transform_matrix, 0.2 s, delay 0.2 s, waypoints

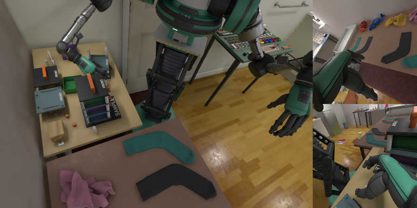R 239 -338 925, -58 43 -69, 58 82 3, 65, tips 15 7 124, 24 85 125, 6 91 125, -10 41 66, -22 39 60. L 380 430 1175, 1 0 -100, -100 0 -1, 96, tips 15 12 123, 21 -106 124, 4 -106 126, -13 -107 122, -28 -104 102. Base. Camera 825 50 1599, -60 -5 -80, -32 93 18
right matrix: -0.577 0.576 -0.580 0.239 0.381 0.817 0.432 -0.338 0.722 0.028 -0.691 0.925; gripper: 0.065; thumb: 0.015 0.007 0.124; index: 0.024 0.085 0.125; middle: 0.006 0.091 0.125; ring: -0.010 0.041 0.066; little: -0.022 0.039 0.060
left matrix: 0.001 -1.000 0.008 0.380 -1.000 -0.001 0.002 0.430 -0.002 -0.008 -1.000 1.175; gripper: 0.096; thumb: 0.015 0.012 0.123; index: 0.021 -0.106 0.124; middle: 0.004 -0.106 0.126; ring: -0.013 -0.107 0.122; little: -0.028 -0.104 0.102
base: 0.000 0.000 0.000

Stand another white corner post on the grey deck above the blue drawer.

right matrix: -0.687 0.469 -0.555 0.238 0.340 0.883 0.324 -0.338 0.642 0.034 -0.766 0.922; gripper: 0.047; thumb: 0.015 0.016 0.124; index: 0.024 0.077 0.125; middle: 0.006 0.079 0.125; ring: -0.010 0.041 0.065; little: -0.022 0.039 0.059
left matrix: 0.000 -1.000 0.000 0.380 -1.000 0.000 0.000 0.430 0.000 0.000 -1.000 1.175
